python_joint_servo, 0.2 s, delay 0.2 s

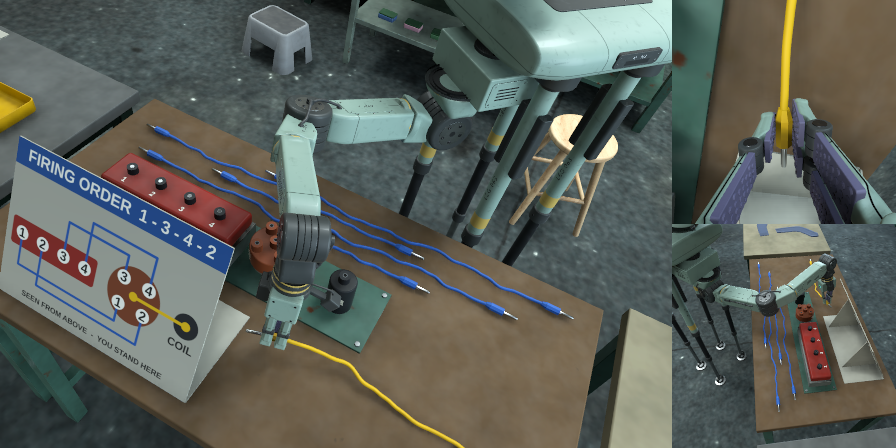R joints 3 100 -80 74 -90 97 -76, 749 358 917, 15 5 -99, 52 85 12, 14. Torso joints 592. Base. Camera 920 763 1742, -34 -56 -76, -91 38 13
arm.servo_j([0.044, 1.746, -1.396, 1.298, -1.572, 1.693, -1.322])
arm.gripper.move(0.014)
torso.move(0.592)
base.move(0.000, 0.000, 0.000)

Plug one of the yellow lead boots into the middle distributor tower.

arm.servo_j([0.221, 1.730, -1.251, 1.479, -1.449, 1.691, -1.680])
arm.gripper.move(0.000)
